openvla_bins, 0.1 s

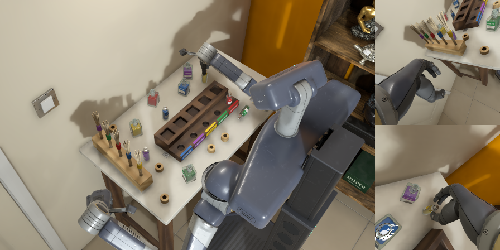R 80 -254 1815, -1 60 80, 19 -79 59, 28, tips 15 25 125, 24 68 125, 6 68 126, -10 41 66, -21 39 60. L -265 287 1328, -1 59 81, 17 80 -58, 43, tips 15 -18 124, 24 -76 125, 6 -76 125, -10 -40 66, -22 -39 60. Base. Camera 1382, 1 -60 -80

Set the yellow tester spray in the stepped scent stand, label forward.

128 132 133 128 128 128 53 128 128 128 128 127 128 128 127 128 128 127 128 128 128 128 128 128 128 128 128 128 113 128 128 128 128 128 128 128 128 128 128 128 128 128 128 128 128 128 128
